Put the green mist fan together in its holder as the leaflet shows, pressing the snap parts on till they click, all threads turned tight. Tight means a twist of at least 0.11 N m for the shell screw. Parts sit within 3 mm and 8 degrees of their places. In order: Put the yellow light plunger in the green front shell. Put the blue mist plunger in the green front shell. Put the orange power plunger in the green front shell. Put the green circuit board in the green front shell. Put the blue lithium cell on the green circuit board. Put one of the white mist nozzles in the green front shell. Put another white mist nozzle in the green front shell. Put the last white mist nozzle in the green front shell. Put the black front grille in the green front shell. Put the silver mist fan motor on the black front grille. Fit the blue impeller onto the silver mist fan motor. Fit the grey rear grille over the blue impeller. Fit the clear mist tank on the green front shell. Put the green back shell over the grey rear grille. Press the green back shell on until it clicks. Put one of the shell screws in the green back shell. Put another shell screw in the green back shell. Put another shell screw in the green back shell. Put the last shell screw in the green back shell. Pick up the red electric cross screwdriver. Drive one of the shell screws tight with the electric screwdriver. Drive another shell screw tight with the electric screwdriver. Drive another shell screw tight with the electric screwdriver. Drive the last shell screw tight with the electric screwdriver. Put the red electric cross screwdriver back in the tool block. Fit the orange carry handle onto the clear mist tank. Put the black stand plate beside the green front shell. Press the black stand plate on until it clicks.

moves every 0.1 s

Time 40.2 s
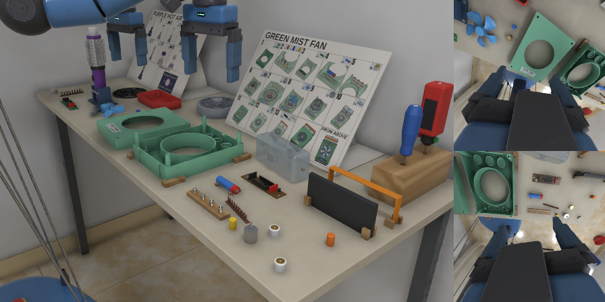C525 R493553448500600500581500441094e419517429 L434565533500600500580500441094e359511504

hold
B500496494
B500486480
B499474464
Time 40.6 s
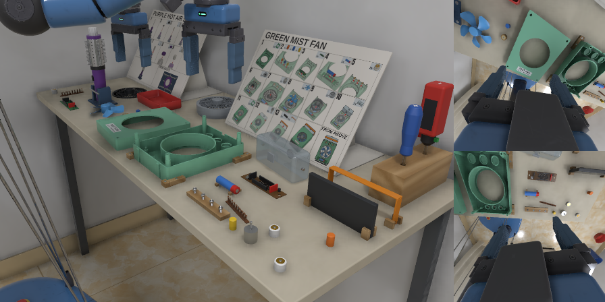C525 R495552441501600499578499437094e421517426 L440565528501600499578499437094e363511502

B498465451
B498460443
B498460443
B498466451
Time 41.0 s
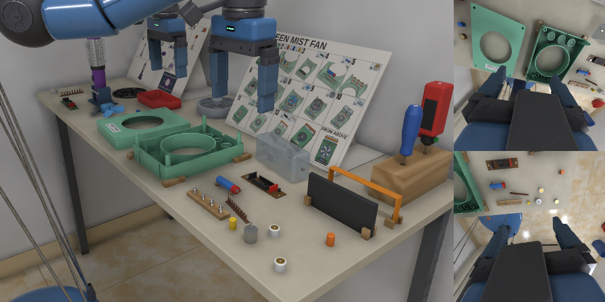C525 R508553405499600500566501425094e430517405 L468565500499600500566501425094e385511490

L496499502 B498476464
B499488481
hold
hold
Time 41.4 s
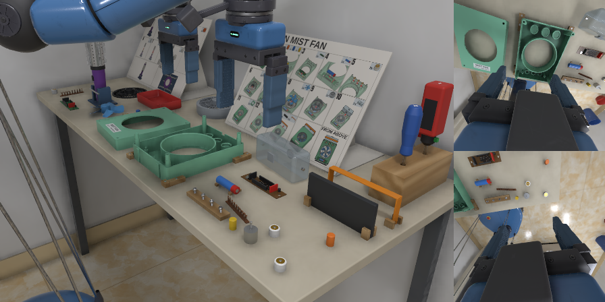C525 R508553395500600500563500422094e432517396 L472565492500600500562500422094e394511484

hold
hold
hold
hold
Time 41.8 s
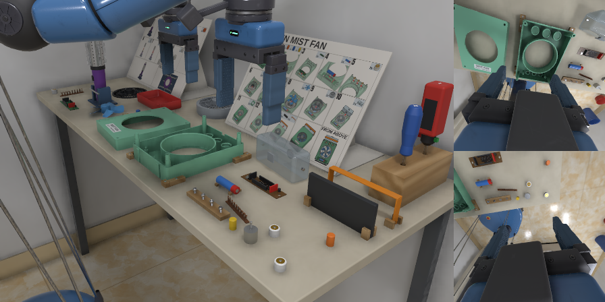C525 R509553395500600500563500422094e432517396 L473565493500600500563500422094e393511484

hold
hold
hold
R498510505500497500460 L493503511500500500460
